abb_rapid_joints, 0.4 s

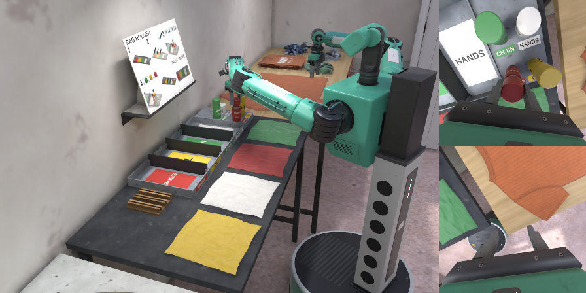R joints 116 63 -103 102 -77 98 -151, 555 -391 224, 0 0 -100, 16 -99 0, 63. L joints 102 5 -108 50 110 -85 39, 752 30 137, 0 0 -100, -6 -100 0, 44. Torso joints 553. Base. Camera -642 1429 922, 65 -59 -47, -69 -73 -3
T_ROB_R: MoveAbsJ [116.4,63.3,-102.6,101.5,-76.5,98.2,-151.2], vmax, fine, tool0;
T_ROB_R: g_MoveTo 63.5;
T_ROB_L: MoveAbsJ [102.3,5.2,-108.0,50.4,110.4,-85.1,39.0], vmax, fine, tool0;
T_ROB_L: g_MoveTo 43.5;
Set_torso [552.8];
Set_base [0.0,0.0,0.0];

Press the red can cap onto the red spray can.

T_ROB_L: MoveAbsJ [102.0,5.1,-107.9,50.4,110.2,-84.8,39.1], vmax, fine, tool0;
T_ROB_L: g_MoveTo 41.3;
Set_base [0.0,0.1,0.0];
